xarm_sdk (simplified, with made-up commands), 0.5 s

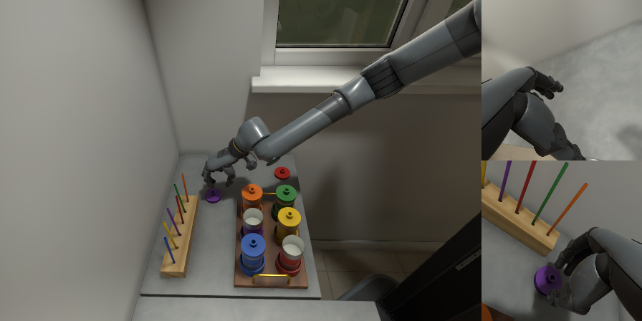R 460 -582 82, 1 1 -100, 84 -55 1, 32, tips 17 22 123, 26 71 124, 6 71 124, -13 40 67. L 430 84 303, 0 0 -100, -100 0 0, 96, tips 17 13 122, 29 -106 123, 6 -107 125, -18 -107 121. Base. Camera 661 -81 686, -35 -64 -69, -87 49 -1
right.set_servo_cartesian([459.9, -582.0, 81.8, 179.6, -0.7, 57.0])
right.set_gripper_position(284)
right.move_thumb(17.1, 22.3, 123.1)
right.move_index(25.7, 71.1, 124.5)
right.move_middle(5.6, 70.6, 124.3)
right.move_ring(-13.1, 40.1, 66.5)
left.set_servo_cartesian([429.9, 84.3, 302.9, -180.0, 0.0, -90.0])
left.set_gripper_position(850)
left.move_thumb(16.8, 12.6, 122.0)
left.move_index(29.1, -106.0, 123.5)
left.move_middle(5.6, -106.9, 124.6)
left.move_ring(-18.0, -107.0, 121.0)
base.move(0.0, 0.0, 0.0)

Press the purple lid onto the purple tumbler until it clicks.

right.set_servo_cartesian([480.7, -601.1, 51.0, 179.6, 0.0, 55.0])
right.set_gripper_position(285)
right.move_thumb(17.2, 22.4, 123.1)
right.move_index(25.4, 71.2, 124.4)
right.move_middle(5.6, 71.5, 124.2)
right.move_ring(-13.3, 40.1, 66.6)
left.set_servo_cartesian([429.6, 84.6, 302.9, -180.0, 0.0, -90.0])
base.move(0.1, 0.0, 0.0)
